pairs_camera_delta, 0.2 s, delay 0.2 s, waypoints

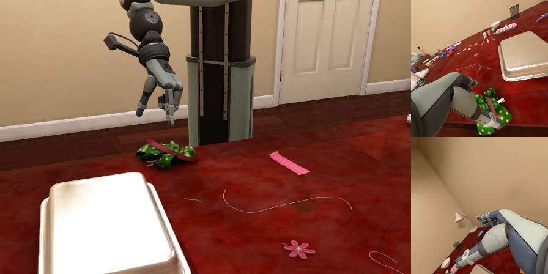R -280 -361 752, 56 39 -73, -82 15 -55, 81, tips 13 -10 103, 18 89 104, 3 90 105, -11 90 102. L -100 -40 859, -23 97 11, -77 -25 59, 55, tips 12 8 104, 12 -84 105, 6 -36 62, -8 -34 55. Camera 395, 0 -92 -40

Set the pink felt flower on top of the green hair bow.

R: position x=+1 y=+0 z=+0 rotation rx=+0.0 ry=+0.0 rz=+0.1 | L: position x=+5 y=+4 z=-9 rotation rx=+0.3 ry=+0.4 rz=+0.1 grip=+1 thumb thumb_x=+0 thumb_y=-1 thumb_z=+0 index index_x=+0 index_y=-1 index_z=-1 middle middle_x=+0 middle_y=+0 middle_z=+0 ring ring_x=+0 ring_y=-1 ring_z=-1
